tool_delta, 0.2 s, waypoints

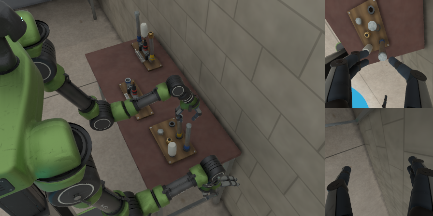R 233 1182 507, 54 83 14, 79 -56 24, 126, tips 0 -75 146, 12 74 147, -12 74 147. L 104 1114 842, -5 100 0, 100 5 -1, 44, tips 0 31 145, 12 -30 147, -12 -30 147. Base. Camera 2129, -1 78 63, 100 1 0

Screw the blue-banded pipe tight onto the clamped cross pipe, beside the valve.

R500500500i500500500m500500500 L487510507500499503501t500500500i500500500m500499500 B500500500
